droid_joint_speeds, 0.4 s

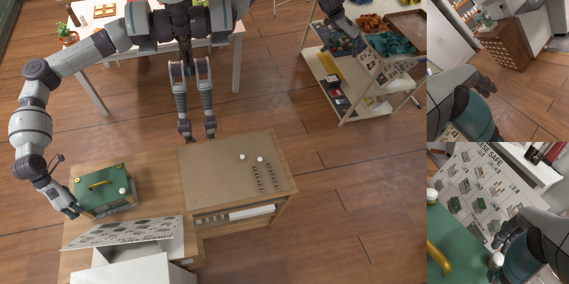R joints 99 68 -83 77 102 -50 -26, 792 -538 186, 0 0 -100, 88 48 0, 34, tips 21 31 153, 34 85 155, 9 85 155. L joints 88 136 -64 128 74 -72 69, 266 739 409, 0 1 -100, -38 -92 -1, 119, tips 22 14 152, 30 -130 154, 6 -130 154. Torso joints 490. Base. Camera 1173 58 1210, -52 3 -86, 12 99 -4

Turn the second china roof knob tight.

[-0.01, 0.00, 0.00, 0.00, 0.00, 0.01, 0.00, 0.71, 0.000, 0.000, 0.000, 0.000, 0.000, 0.000, 0.000, 0.000, 0.000, 0.00, 0.00, 0.00, 0.00, 0.00, 0.00, 0.00, 0.00, 0.000, 0.000, 0.000, 0.000, 0.000, 0.000, 0.000, 0.000, 0.000, 0.000, 0.000, 0.000, 0.000]
